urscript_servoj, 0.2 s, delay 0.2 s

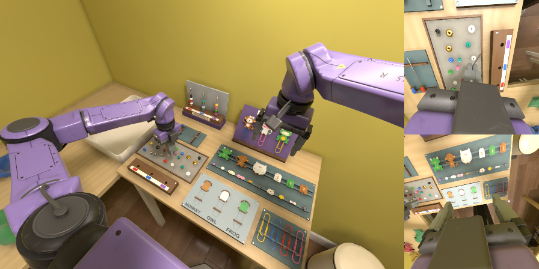R joints 134 2 57 78 113 92 -150, 488 39 286, 0 0 -100, 0 -100 0, 94. L joints 72 82 98 108 63 101 71, 423 380 78, -12 -13 -98, -97 24 8, 1. Torso joints 774. Base. Camera 117 42 657, 57 36 -74, 53 -85 0
servoj([2.3327, 0.0273, 1.0025, 1.3575, 1.9736, 1.6115, -2.6265]) # right
rq_move(0) # right
servoj([1.2510, 1.4242, 1.7070, 1.8843, 1.0948, 1.7607, 1.2321]) # left
rq_move(253) # left
set_torso([0.774])
set_base([0.000, 0.000, 0.0000])

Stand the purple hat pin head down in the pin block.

servoj([1.2144, 1.5743, 1.6878, 1.9162, 1.4752, 1.6870, 0.9924]) # left
rq_move(254) # left
set_base([0.000, 0.000, 0.0002])
